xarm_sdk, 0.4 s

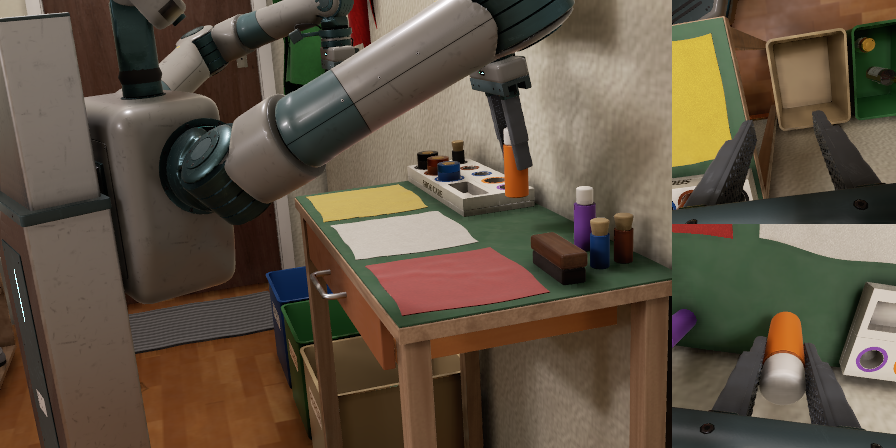R 555 -293 895, 18 -8 -98, 37 93 -1, 37. L 571 231 907, 0 0 -100, 36 93 0, 60. Base. Camera -380 -1206 1176, 51 81 -27, 83 -55 -9
right.set_servo_cartesian([554.8, -293.2, 895.1, -179.5, 11.5, 158.7])
right.set_gripper_position(245)
left.set_servo_cartesian([570.9, 230.8, 907.3, -179.9, -0.2, 158.9])
left.set_gripper_position(397)
base.move(0.0, 0.0, 0.0)

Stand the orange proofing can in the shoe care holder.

right.set_servo_cartesian([610.8, -210.8, 896.8, -179.9, 11.8, 158.7])
right.set_gripper_position(193)
left.set_servo_cartesian([570.7, 231.1, 907.3, -179.8, -0.1, 158.9])
